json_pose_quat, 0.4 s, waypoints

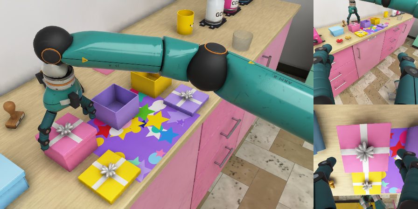R 619 -536 98, 10 -9 -99, -70 -71 0, 121, tips 0 -70 146, 12 69 147, -12 69 147. L 427 103 223, 9 -96 -26, -100 -7 -7, 126, tips 0 75 145, 12 -74 147, -12 -74 147. Camera 482 -20 584, -12 -75 -65, -99 16 0
{"right": {"position": [0.619, -0.536, 0.098], "rotation": [0.025, 0.922, -0.380, 0.063], "gripper": 0.121, "thumb": [0.000, -0.070, 0.146], "index": [0.012, 0.069, 0.147], "middle": [-0.012, 0.069, 0.147]}, "left": {"position": [0.427, 0.103, 0.223], "rotation": [0.393, 0.569, -0.556, 0.462], "gripper": 0.126, "thumb": [0.000, 0.075, 0.145], "index": [0.012, -0.074, 0.147], "middle": [-0.012, -0.074, 0.147]}}

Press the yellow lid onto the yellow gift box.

{"right": {"position": [0.569, -0.486, 0.105], "rotation": [0.074, 0.907, -0.375, 0.176]}}
